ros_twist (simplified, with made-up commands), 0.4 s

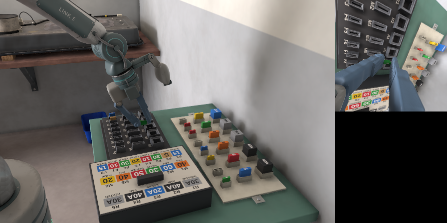R 470 153 898, 36 6 -93, 92 16 36, 18. Base. Camera 450 -644 1336, 10 88 -46, 99 -11 0

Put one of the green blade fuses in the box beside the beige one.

twist: {linear: {x: -0.170, y: 0.147, z: -0.032}, angular: {x: 0.01, y: -0.02, z: -0.01}}
gripper: {position: 0.000}
cmd_vel: {linear: {x: 0.000, y: 0.000}, angular: {z: 0.000}}
